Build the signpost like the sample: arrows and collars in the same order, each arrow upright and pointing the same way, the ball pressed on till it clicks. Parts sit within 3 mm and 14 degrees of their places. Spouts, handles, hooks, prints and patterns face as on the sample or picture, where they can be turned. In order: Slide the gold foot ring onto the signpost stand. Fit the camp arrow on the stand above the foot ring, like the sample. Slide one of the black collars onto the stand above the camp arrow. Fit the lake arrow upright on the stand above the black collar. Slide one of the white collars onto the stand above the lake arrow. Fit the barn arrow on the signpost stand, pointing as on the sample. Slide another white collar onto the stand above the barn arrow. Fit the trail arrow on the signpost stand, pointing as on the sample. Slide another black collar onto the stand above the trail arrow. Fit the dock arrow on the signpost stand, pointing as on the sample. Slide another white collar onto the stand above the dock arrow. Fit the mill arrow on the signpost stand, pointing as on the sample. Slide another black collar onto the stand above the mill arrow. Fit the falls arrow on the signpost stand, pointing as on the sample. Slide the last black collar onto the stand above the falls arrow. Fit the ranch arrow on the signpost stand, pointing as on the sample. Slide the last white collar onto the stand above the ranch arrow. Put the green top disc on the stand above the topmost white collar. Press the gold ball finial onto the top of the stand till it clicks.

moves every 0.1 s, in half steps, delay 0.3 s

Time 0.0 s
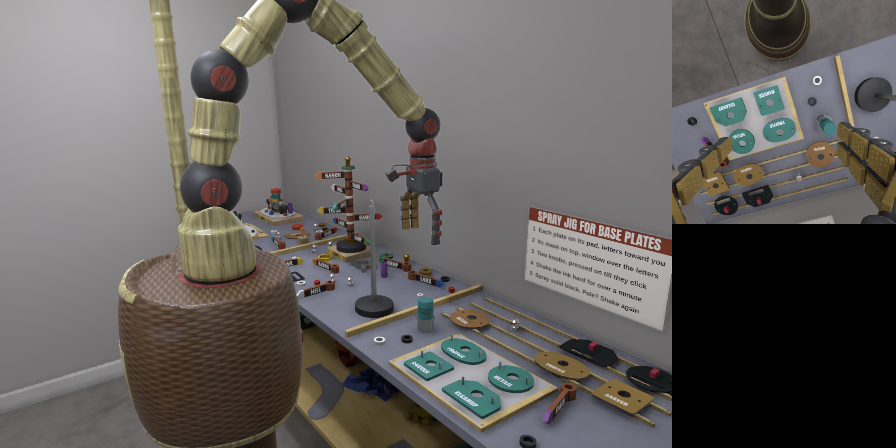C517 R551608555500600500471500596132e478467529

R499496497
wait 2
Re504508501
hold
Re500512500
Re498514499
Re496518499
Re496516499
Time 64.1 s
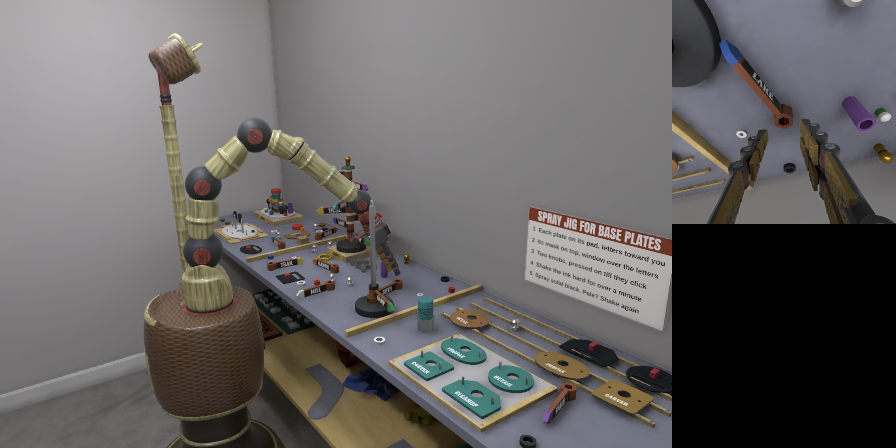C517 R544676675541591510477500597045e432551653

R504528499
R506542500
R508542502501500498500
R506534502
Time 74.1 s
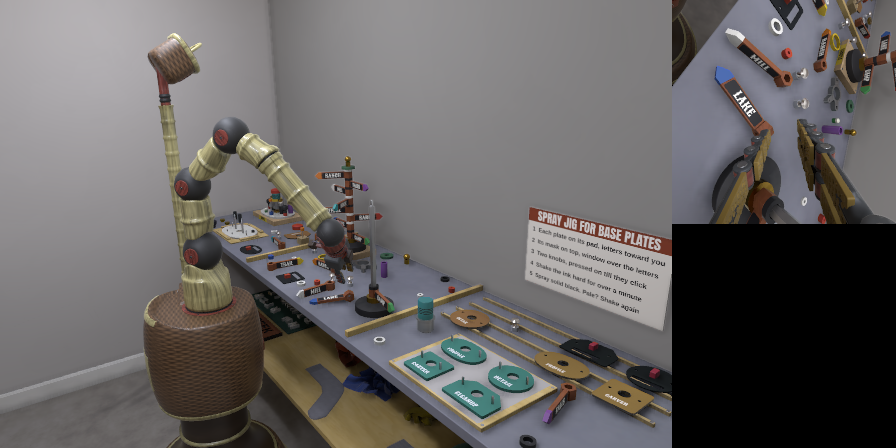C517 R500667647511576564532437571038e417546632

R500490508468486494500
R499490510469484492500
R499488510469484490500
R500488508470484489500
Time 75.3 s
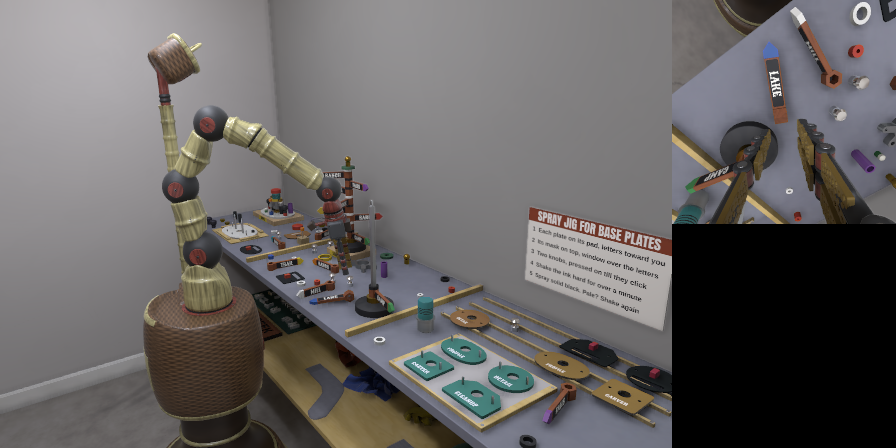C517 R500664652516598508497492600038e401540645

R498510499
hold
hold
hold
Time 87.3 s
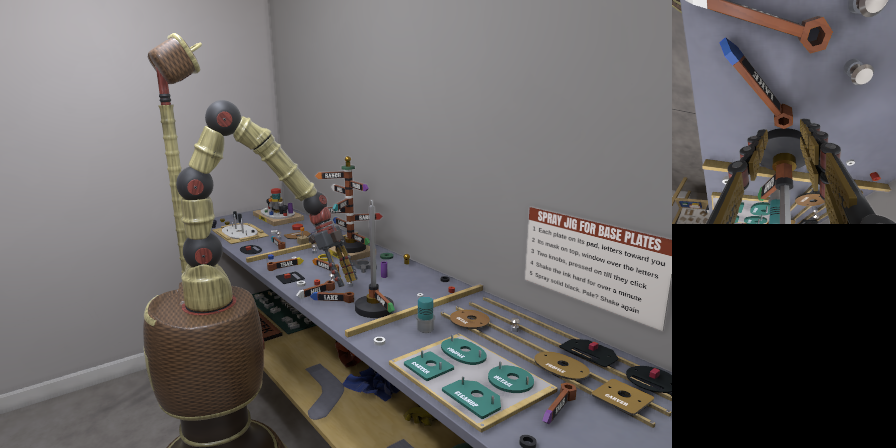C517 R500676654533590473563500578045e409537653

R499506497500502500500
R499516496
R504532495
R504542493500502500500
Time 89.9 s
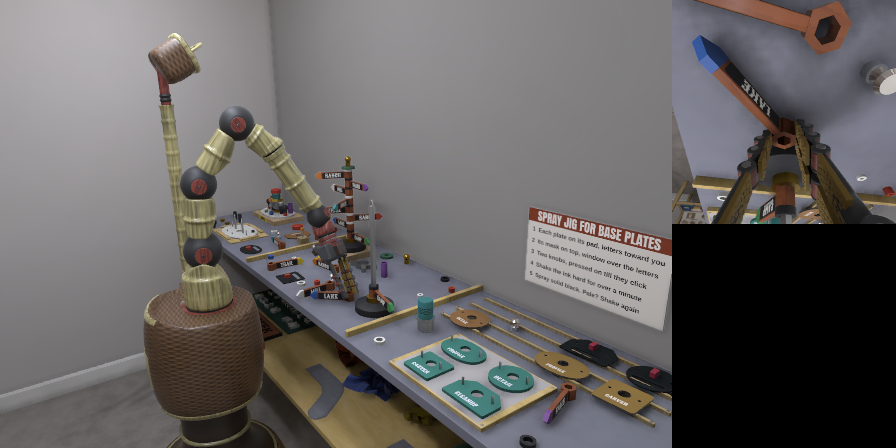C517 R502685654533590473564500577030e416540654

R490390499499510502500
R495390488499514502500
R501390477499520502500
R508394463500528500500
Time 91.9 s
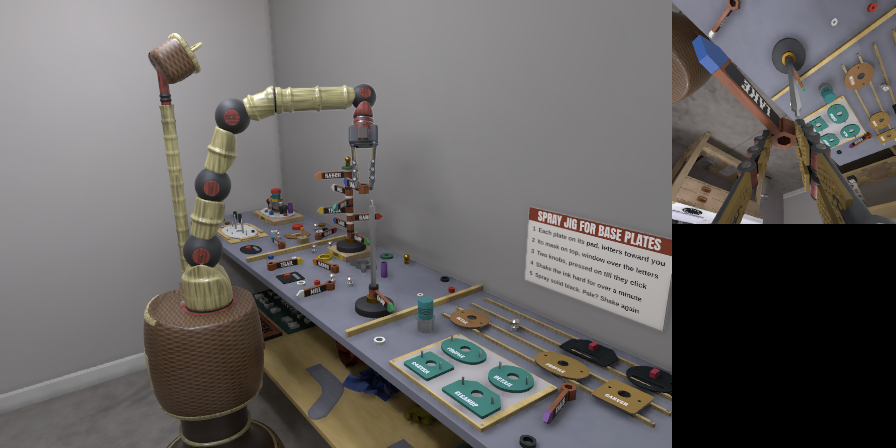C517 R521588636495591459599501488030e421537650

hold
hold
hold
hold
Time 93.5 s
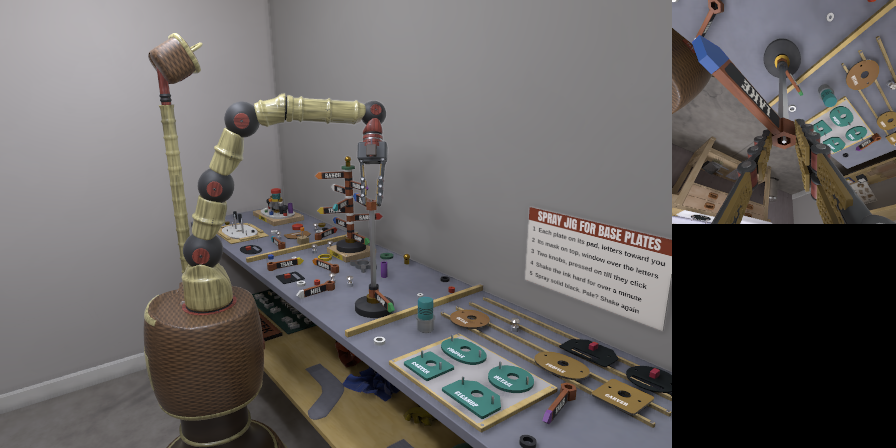C517 R523603636493591459599500485030e424538650

R499592497
R499590497
R497592497
R496592499
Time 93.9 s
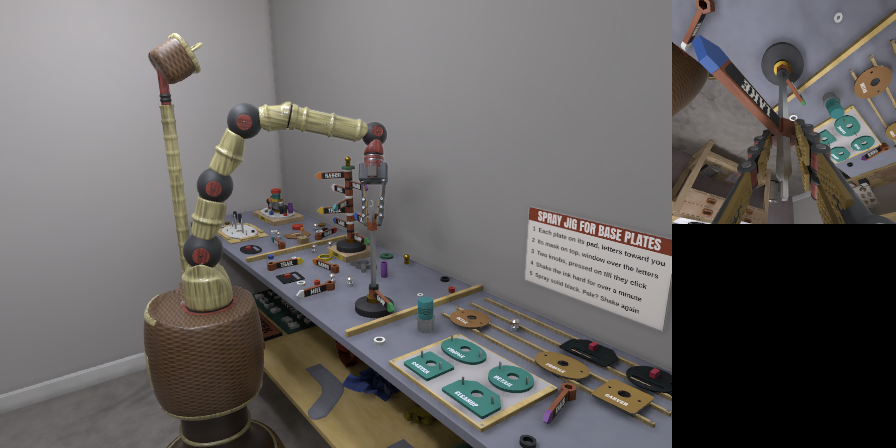C517 R523624636493591458599501485030e427540651

R498592499
R498590499
R498588499
R496582499
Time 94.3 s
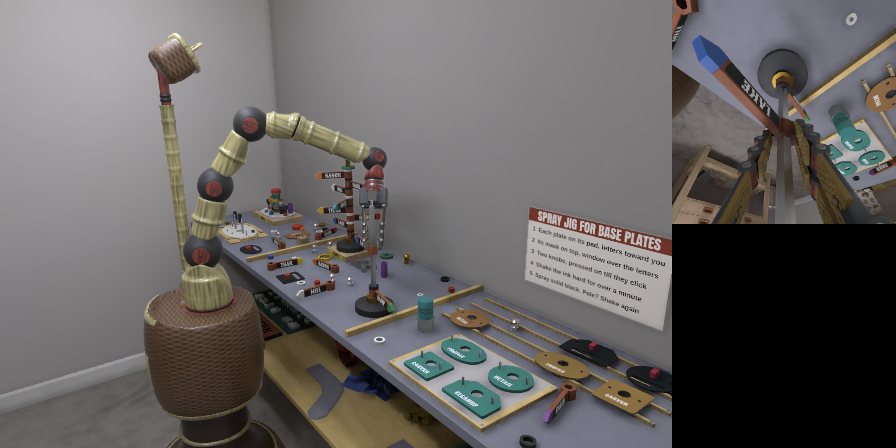C517 R523644636493591458599501485030e432543651

R499566497
R499548497
R498530499
R496518499501500498514
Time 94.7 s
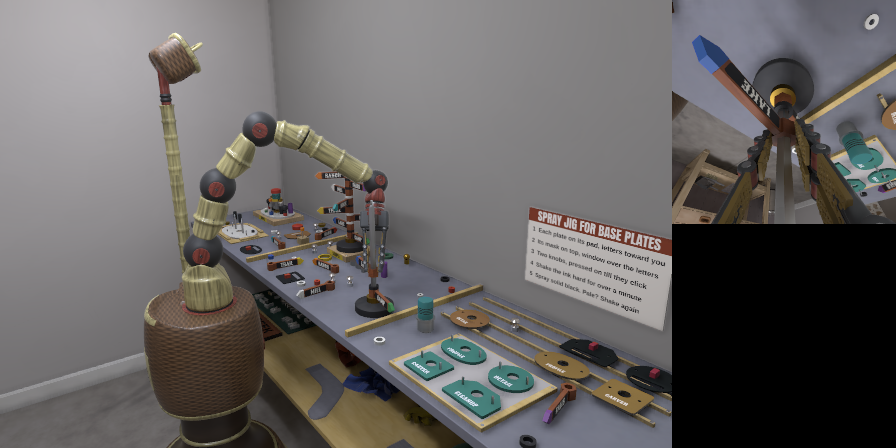C517 R524662636493591458599501485030e438547652

R498508499
hold
hold
hold
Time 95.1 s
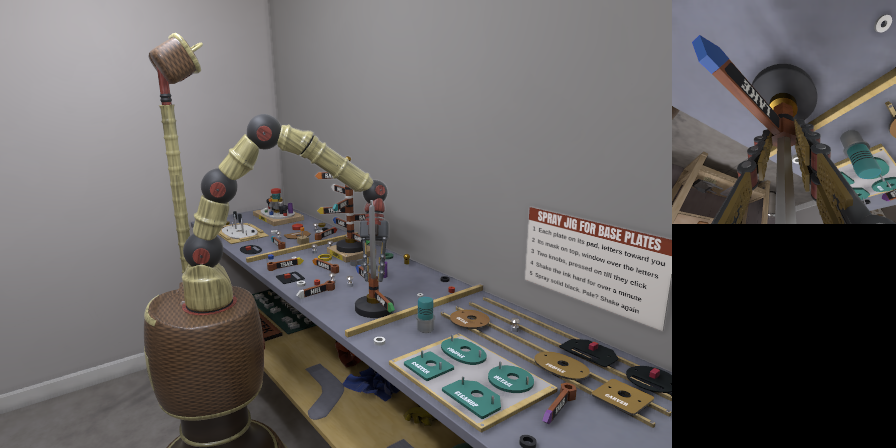C517 R524667636494591458599500485030e440548653

hold
hold
hold
hold
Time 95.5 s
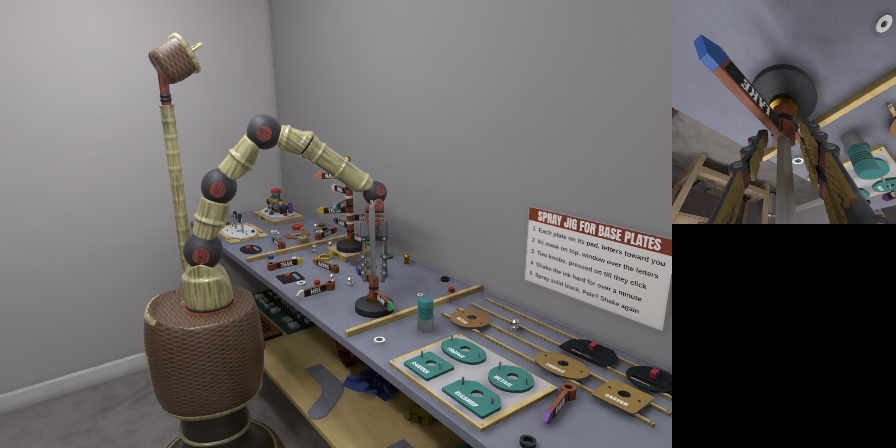C517 R524667636494591459599500485044e440548653

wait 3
R498482508
R498464518
R498438533500498500500
R493426542500494500500
R481432542500490500500
R465454533500484500503
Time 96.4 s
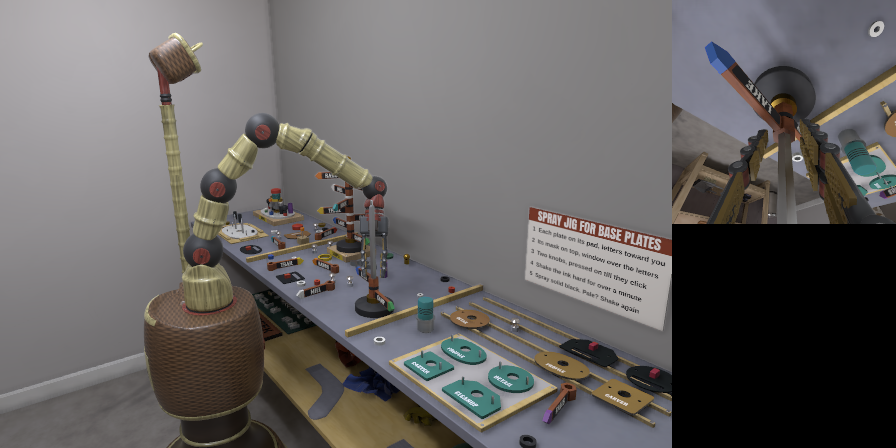C517 R524662639494591459599500485045e438547653

R444496512499476502500
R432528489499470502500
R435538461502468501500
R451528434502466501500
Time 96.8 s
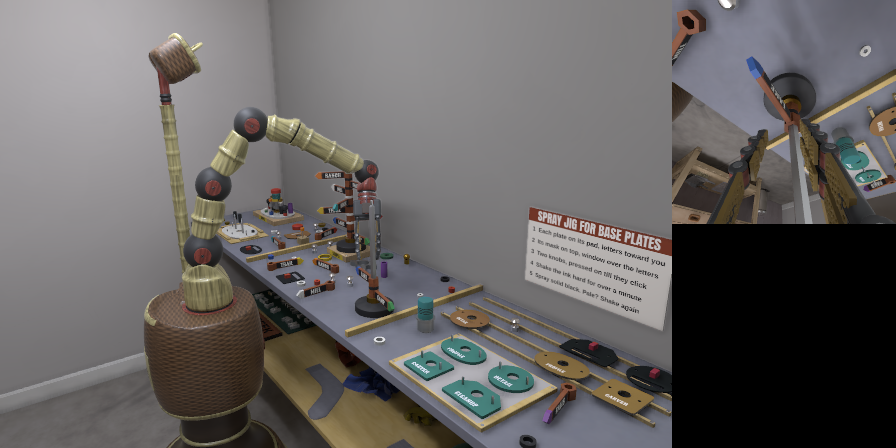C517 R517652647499591458600500497045e426541655

R474512410502468501500
R495500396500470500500
R512494388500470500500
R522496390500472500500
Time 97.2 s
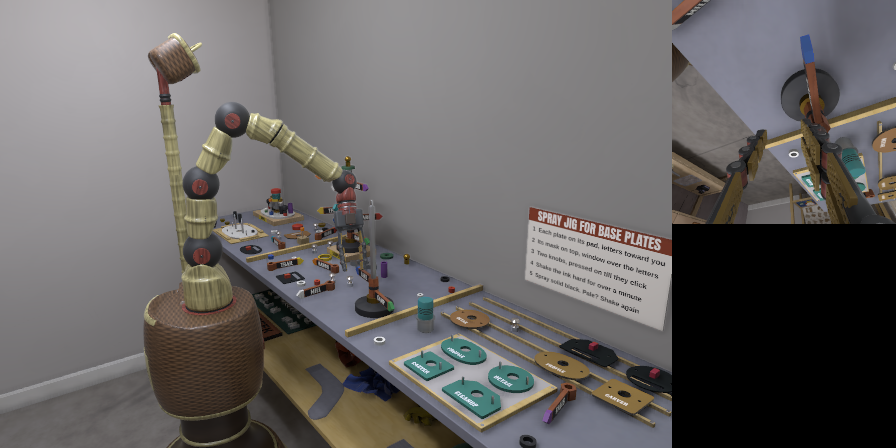C517 R506658634509591459598500522048e414537649

R528496391498472499500
R532496393498472499500
R533504393498474499500
R534518398498476499500
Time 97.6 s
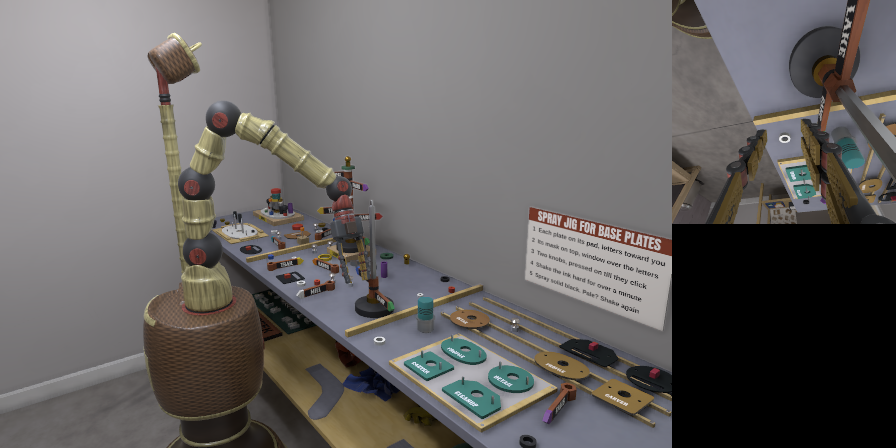C517 R511658611518591462591500542048e412537643

R532540410498478499500
R528558425498482499500
R522564448499490497500
R514560469499496497500
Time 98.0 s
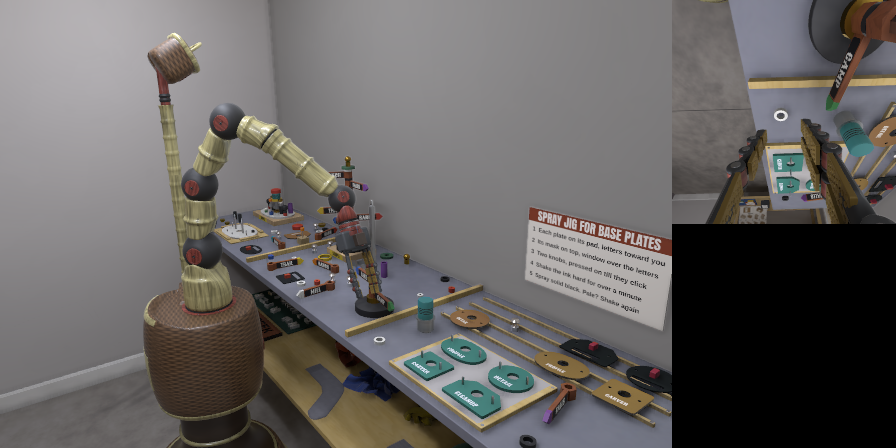C517 R517663590524591466582500558048e419539635

R509542486
R504526493
R501510498
R498502499500500500500
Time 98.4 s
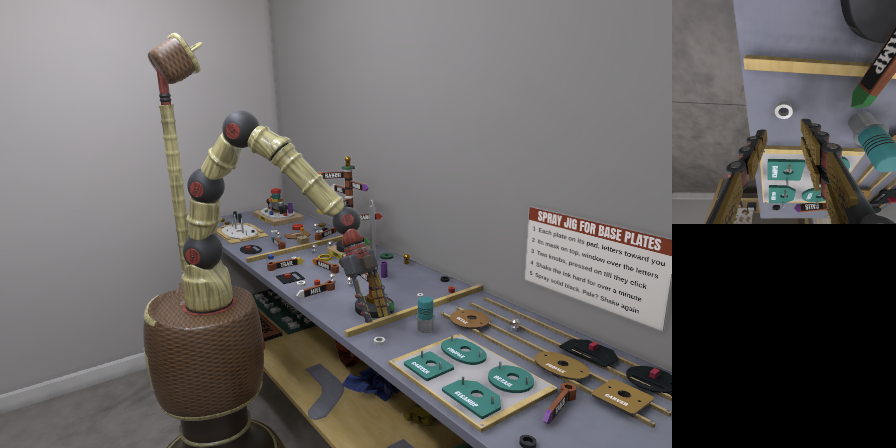C517 R521675582526591467579500562048e428544630

R497496501
hold
hold
hold
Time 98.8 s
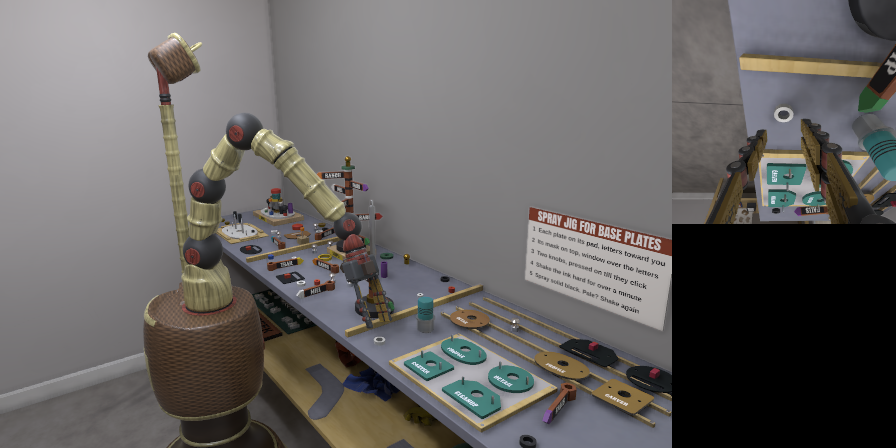C517 R522677581526591467579500562048e429545629

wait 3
R499506502
R500518500
R501532496
R504540493
R504538493
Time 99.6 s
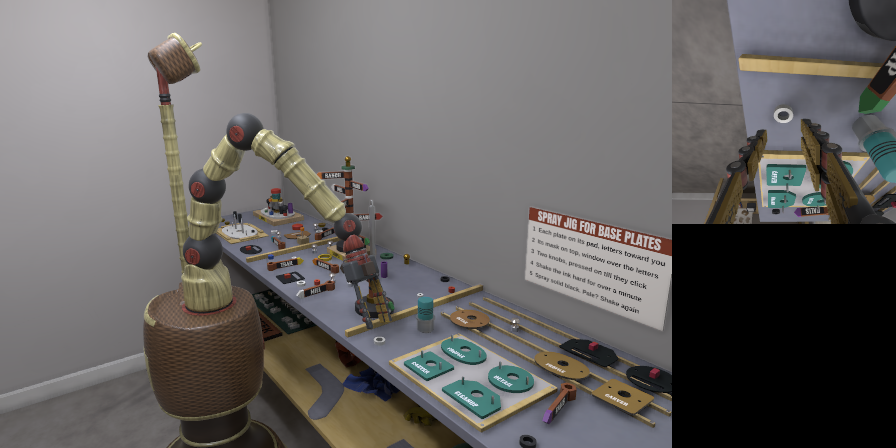C517 R522679581526591467579500562048e431546629

R503528497
R500518500
R498510499
hold
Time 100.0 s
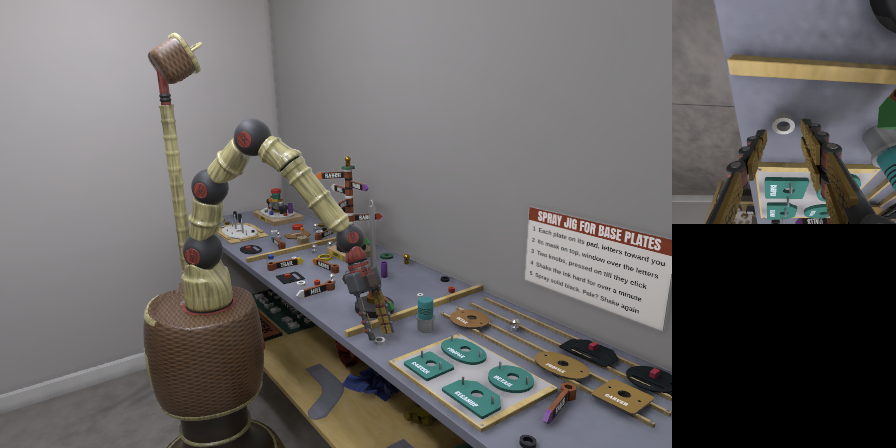C517 R523688580526591467579500562048e436550627

hold
hold
R500498500500500500479
hold
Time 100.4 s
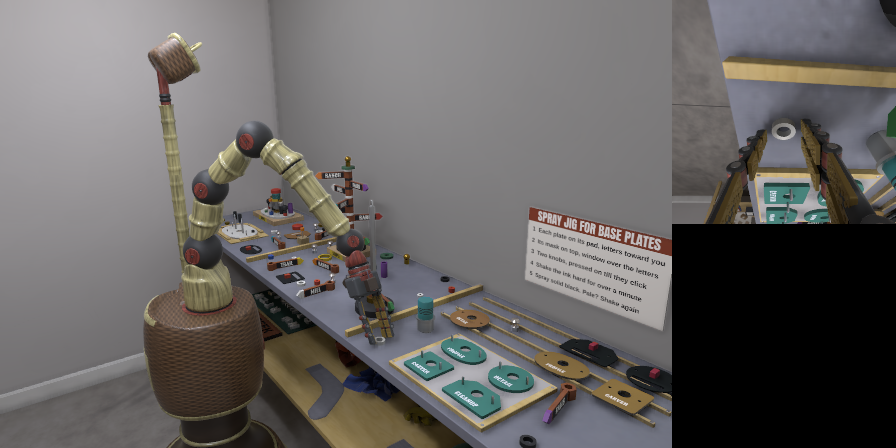C517 R523689580526591467579500562048e437551626

hold
R497498501
hold
hold
hold
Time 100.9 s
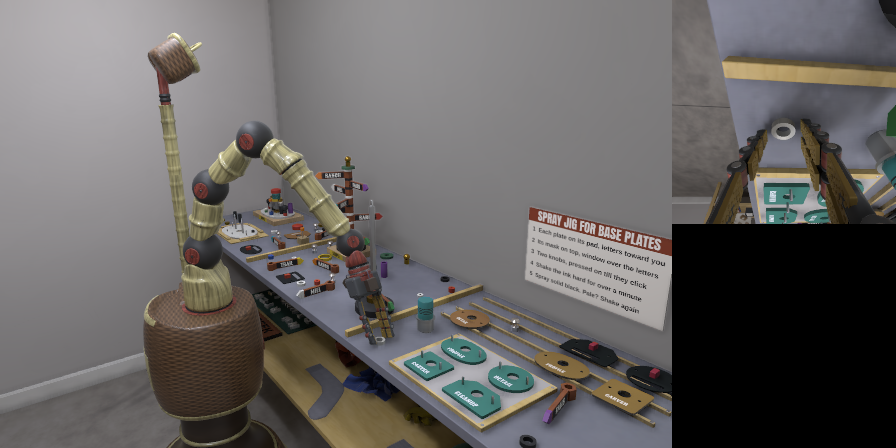C517 R523689580526591468579499562042e437551626

hold
R498498499498498499494
hold
hold
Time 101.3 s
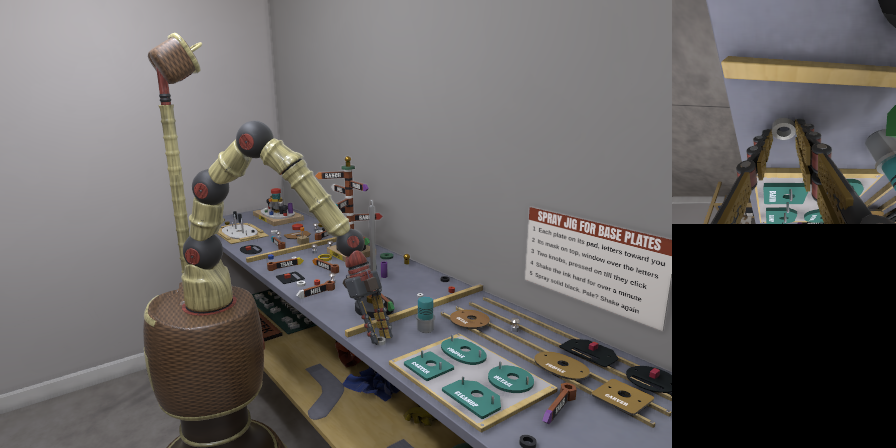C517 R523689580526591467579499562032e437551626

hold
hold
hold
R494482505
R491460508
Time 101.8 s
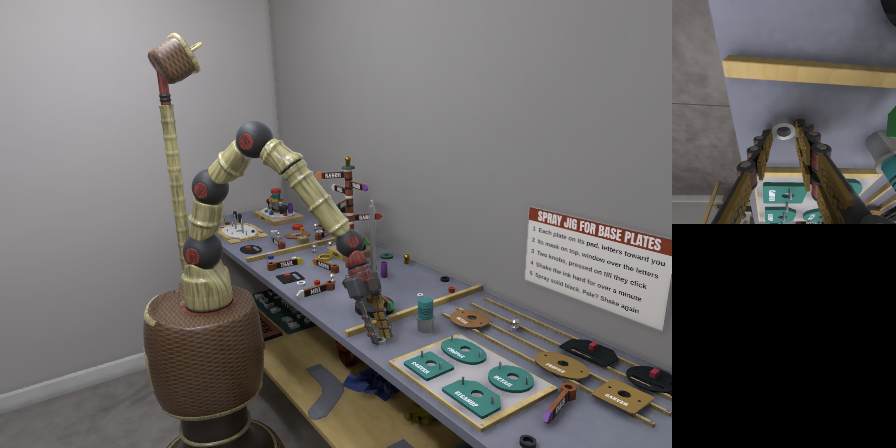C517 R523689580527591467578499563031e437551626

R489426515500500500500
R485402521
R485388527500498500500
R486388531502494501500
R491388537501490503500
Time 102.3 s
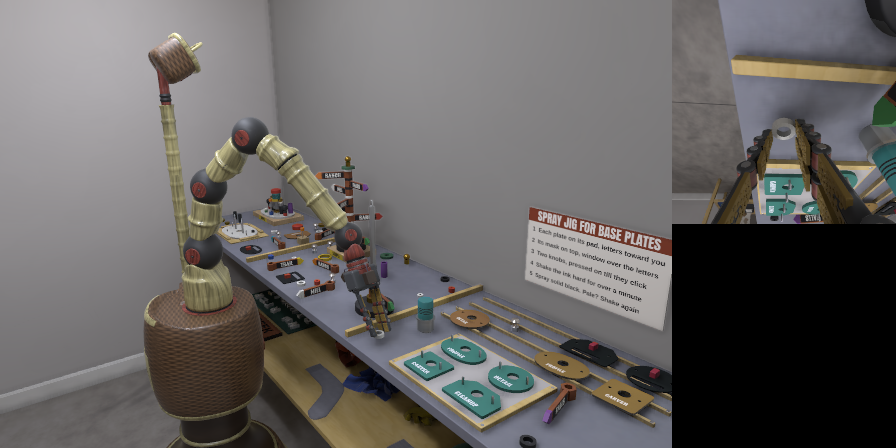C517 R522679582527590467578499563032e428545630

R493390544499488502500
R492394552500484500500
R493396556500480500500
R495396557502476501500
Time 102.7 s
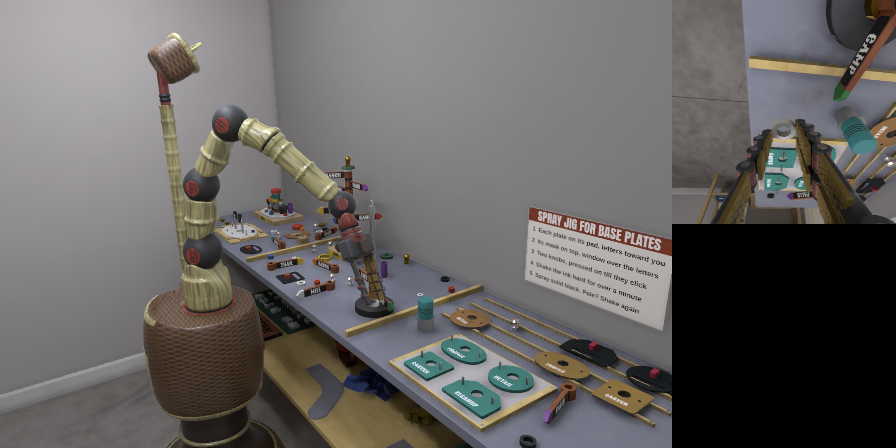C517 R519656589528591469575500567032e413537636

R495394555502476501500
R492394552502478501500
R491392550500478500500
R489390549500478500500
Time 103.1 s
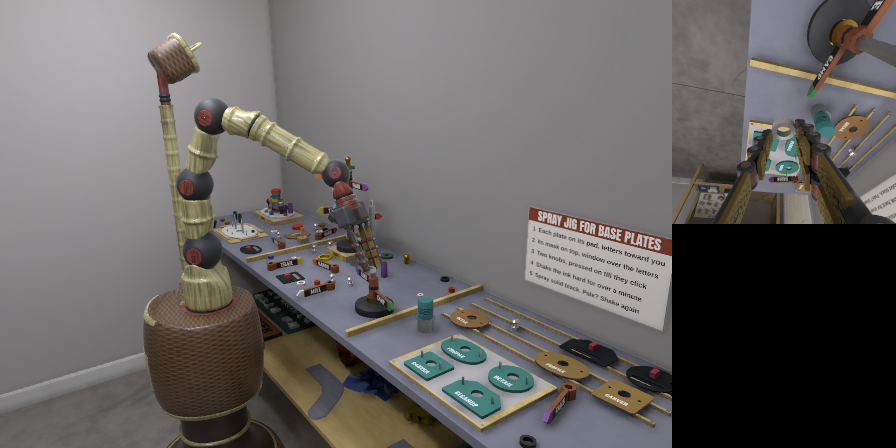C517 R518635600533591473564500577031e400533641

R488390546500476500500
R489392547502476501500
R493396550502476501500
R508408561500476500500
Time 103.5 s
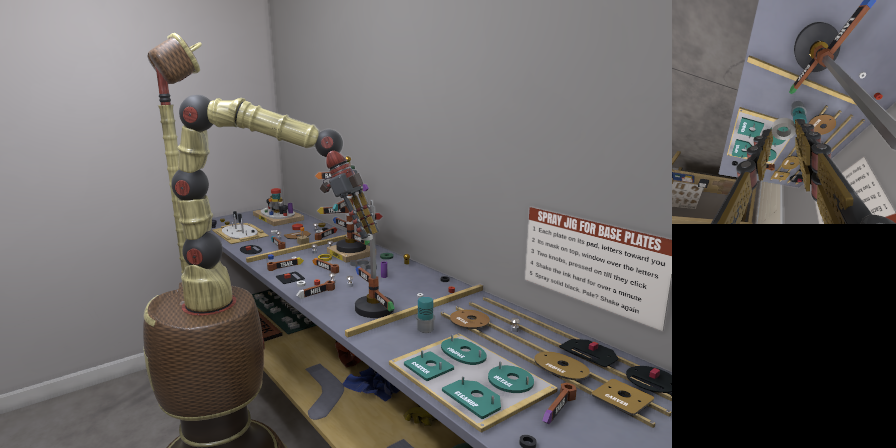C517 R517616609536590477553500585031e391531643

R521424574500476500500
R531450575502478501500
R532470566502482501500
R522492543500488500500
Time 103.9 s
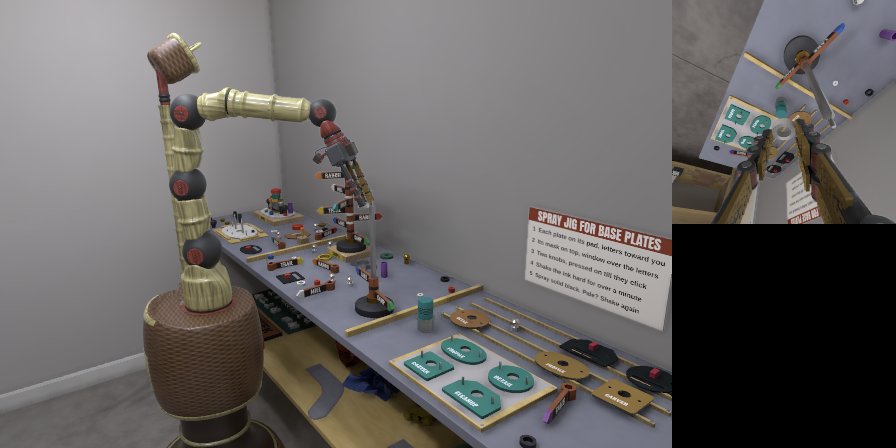C517 R516593622540590485535500594031e386530644

R509504519501494498500
R501506504
hold
hold
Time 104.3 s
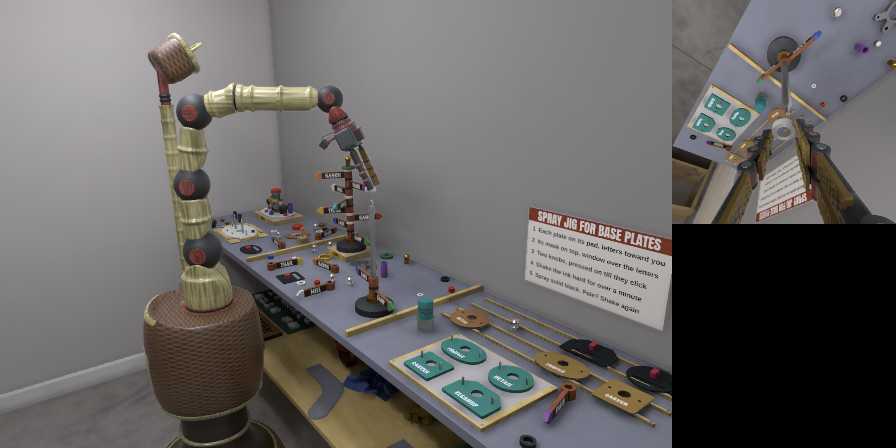C517 R522589634541591489525501597031e390530644

hold
hold
hold
hold
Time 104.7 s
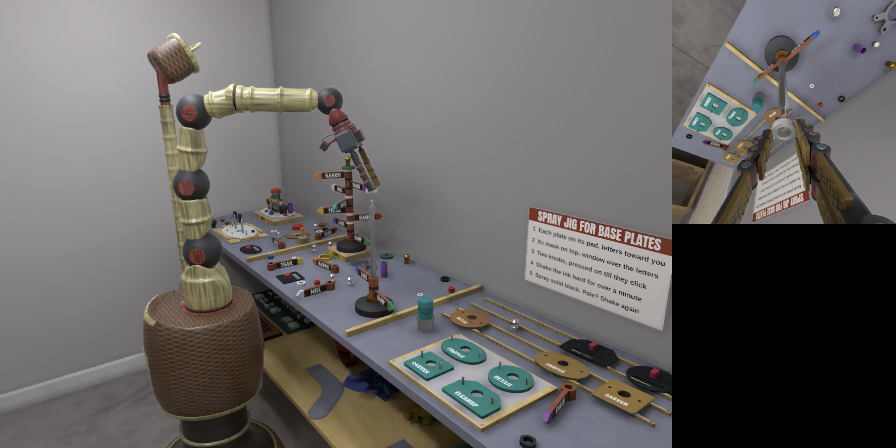C517 R522589635541590490524500597031e390530644

R497498497
hold
hold
R498496499
hold
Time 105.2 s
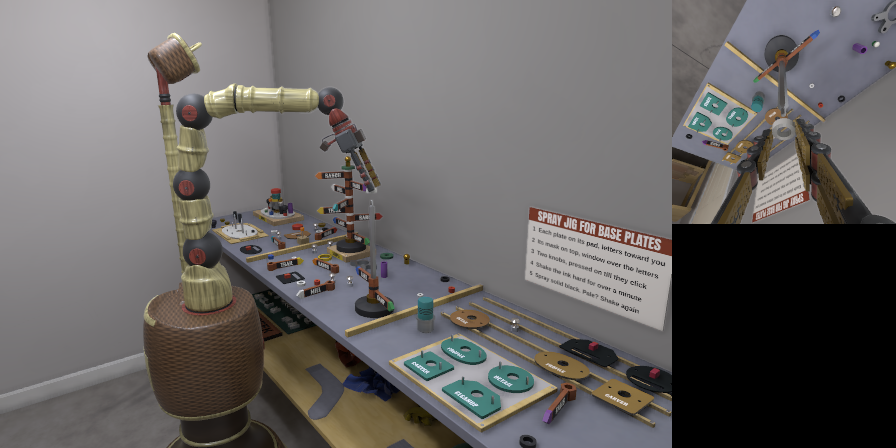C517 R522590634541590490524500597031e390530644

R498504499
R496518499
R496530499
R496534499
R498532499
R496530499
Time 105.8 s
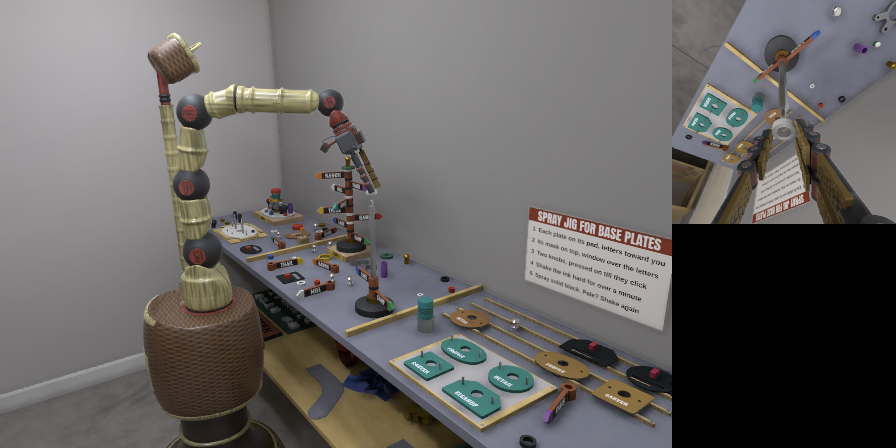C517 R522592634541590490524500597031e390530644

R496530499
R496530499
R498542499
R498560499
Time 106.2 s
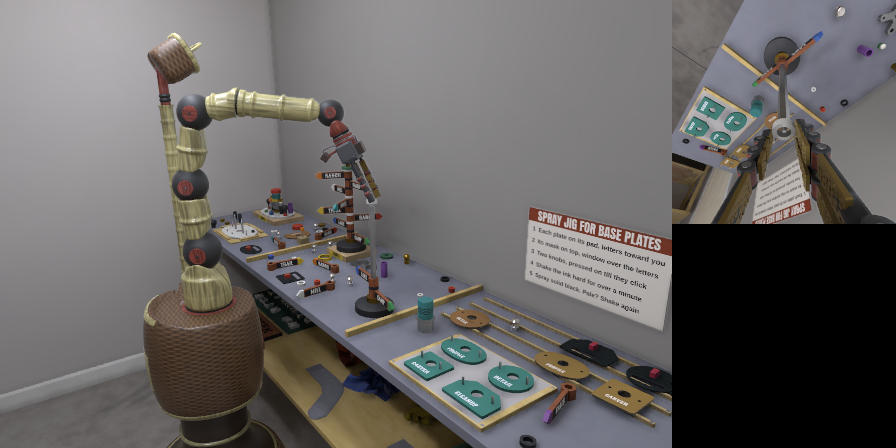C517 R522600634541591490524500597031e390531644

R498580499
R498590499
R498594499
R496594501
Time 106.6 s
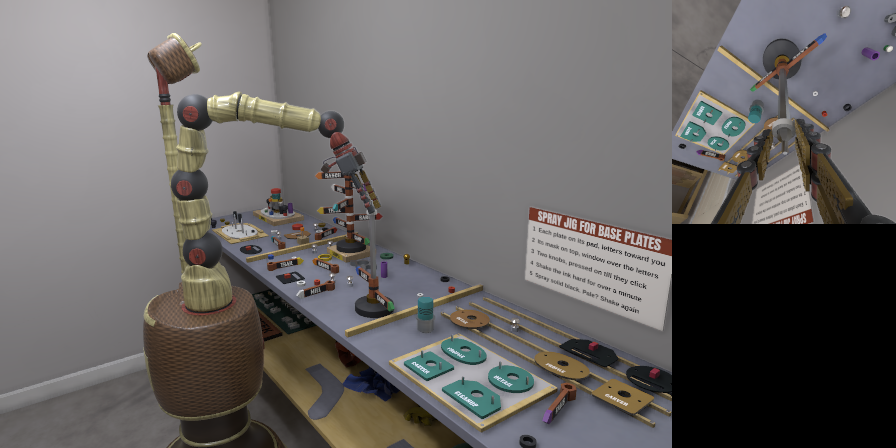C517 R522611634541591490524500597031e392531644

R496594501
R496594499e542506499
R498594499e549506498
R498590499e549510498
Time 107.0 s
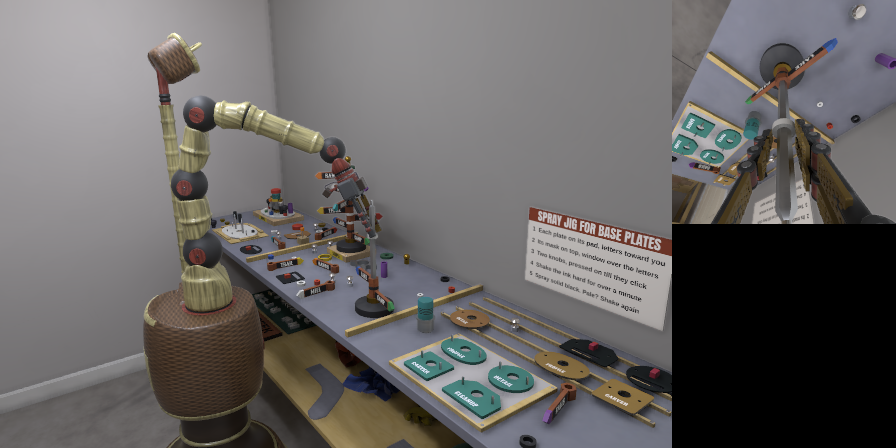C517 R523632634541591490525500597031e397533644

R496580499e547514498
R496560499e538512499
R496540499e530508499
R498526499e523508499
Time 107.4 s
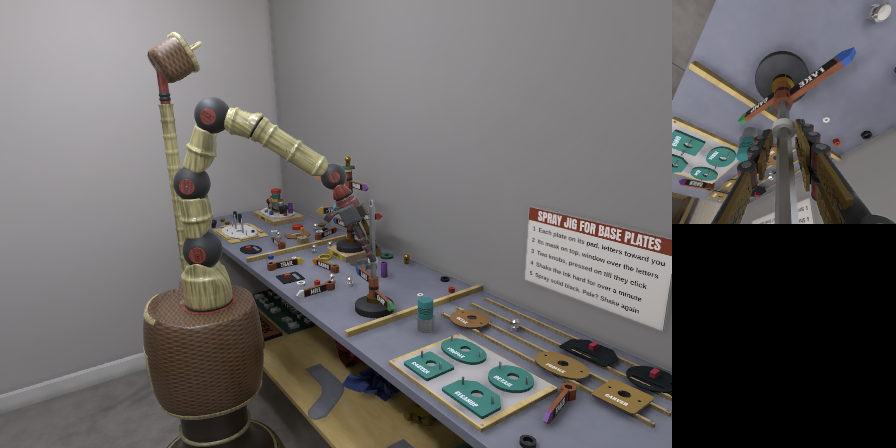C517 R523652634541591490525500597031e406535644

R498512499500500500515e515506498
R498504499e511504499
Re506502500
hold
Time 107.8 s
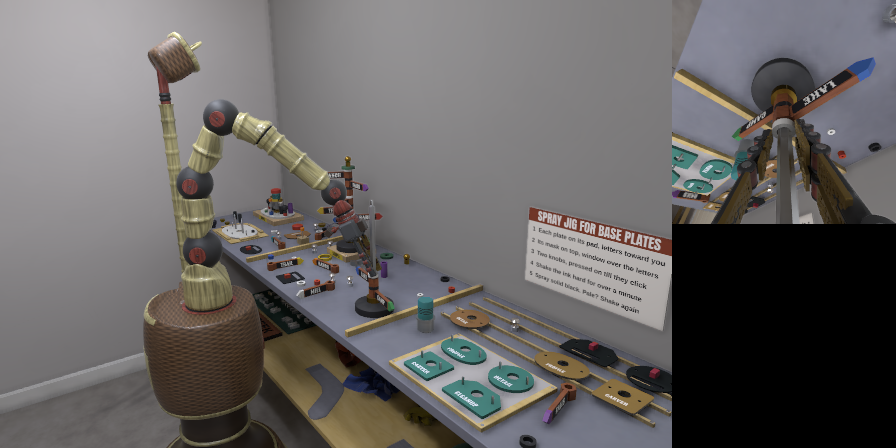C517 R523661634541590490525500597031e410536644

hold
hold
hold
hold
